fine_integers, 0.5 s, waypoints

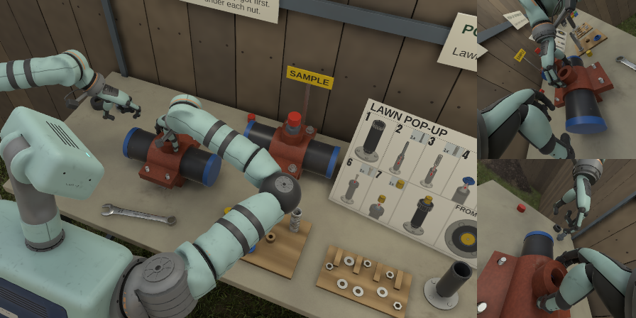R 519 1 128, 1 0 -100, 53 85 1, 55, tips 13 6 105, 23 74 106, 6 74 106. L 522 142 156, 0 0 -100, -49 87 0, 31, tips 13 -10 93, 13 -71 95, 5 -36 63. Base. Camera -134 -490 1018, 58 25 -77, 39 -92 -1
51942,108,12823,8615,30113,43,5510,1256,645,10468,2279,7389,10556,552,7439,10592,52198,14234,15638,7943,-30372,-3,3087,1286,-1006,9268,1259,-7082,9532,511,-3623,6280,0,0,0

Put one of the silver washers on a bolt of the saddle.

51907,96,12830,8476,30127,54,7916,1312,-446,10398,2081,8684,10556,555,8674,10516,52206,14282,15670,8050,-30369,-48,2045,1313,-1737,8971,1314,-6288,9039,511,-3623,6080,1,-10,-4
